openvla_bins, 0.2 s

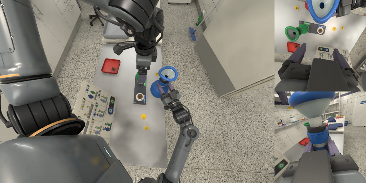R 150 -49 584, -38 -86 35, 93 -35 15, 47. L 23 -95 442, 0 39 92, -6 92 -39, 94. Base. Head 49 67. Camera 1508, 0 -38 -92

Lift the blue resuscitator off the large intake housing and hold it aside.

141 104 136 128 128 128 99 128 128 128 128 128 128 254 128 128 128 128 128
